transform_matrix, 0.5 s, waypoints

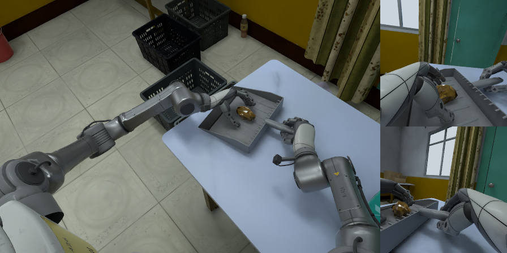R 792 54 760, 21 66 -72, 82 27 50, 6, tips 16 37 134, 25 61 136, 6 59 134, -11 56 131. L 748 201 756, 33 -64 -70, -94 -25 -22, 77, tips 11 -2 134, 25 -96 136, 7 -95 135, -11 -96 132. Camera 284 -234 1580, 28 52 -81, 77 -62 -13
right matrix: -0.525 0.824 0.213 0.792 0.699 0.274 0.660 0.054 0.486 0.495 -0.720 0.760; gripper: 0.006; thumb: 0.016 0.037 0.134; index: 0.025 0.061 0.136; middle: 0.006 0.059 0.134; ring: -0.011 0.056 0.131
left matrix: 0.040 -0.943 0.331 0.748 -0.728 -0.254 -0.636 0.201 0.684 -0.216 -0.697 0.756; gripper: 0.077; thumb: 0.011 -0.002 0.134; index: 0.025 -0.096 0.136; middle: 0.007 -0.095 0.135; ring: -0.011 -0.096 0.132

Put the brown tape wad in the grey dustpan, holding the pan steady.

right matrix: -0.527 0.824 0.210 0.791 0.698 0.278 0.660 0.054 0.485 0.494 -0.721 0.761; gripper: 0.008; thumb: 0.016 0.036 0.135; ring: -0.011 0.057 0.131
left matrix: 0.036 -0.942 0.333 0.714 -0.732 -0.251 -0.633 0.246 0.680 -0.221 -0.699 0.804; gripper: 0.078; thumb: 0.011 -0.003 0.134; middle: 0.007 -0.096 0.135; ring: -0.011 -0.097 0.132
